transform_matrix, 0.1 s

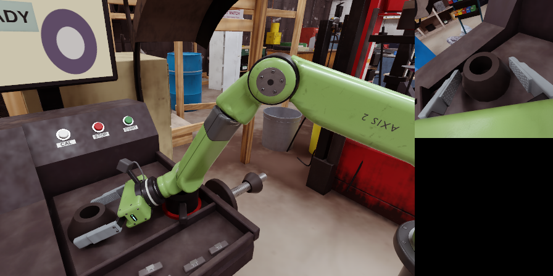R 493 439 861, 40 82 -41, 90 -44 0, 104. Camera 36 456 1243, 74 -53 -42, -58 -82 2
matrix: 0.180 0.900 0.397 0.493 0.369 -0.435 0.821 0.439 0.912 -0.001 -0.410 0.861; gripper: 0.104

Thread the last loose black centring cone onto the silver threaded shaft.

matrix: 0.179 0.900 0.398 0.494 0.369 -0.436 0.821 0.439 0.912 0.000 -0.410 0.853
